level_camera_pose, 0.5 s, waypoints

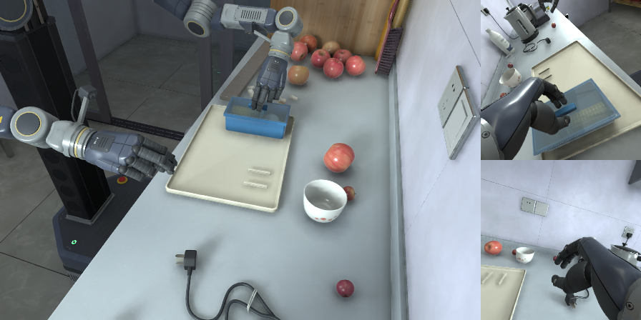R -135 452 488, 70 70 11, 66 -58 -47, 20, tips 15 30 124, 23 64 125, 6 64 125, -10 40 66, -22 39 59. L 68 536 860, -18 98 3, 23 1 97, 21, tips 14 -29 125, 23 -65 125, 6 -65 125, -10 -42 58, -22 -41 53. Base. Camera 624, 2 66 75, 100 -3 0
R466613372570570511566442453020t500500500i500500500m500500500r500500500l500500500 L517634465482598503523501597021t500500500i500500500m500500500r500500500l500500500 B500500500

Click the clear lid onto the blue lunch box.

L517630465482598503523501597026t501503500i500497500m500497500r500501507l500501505
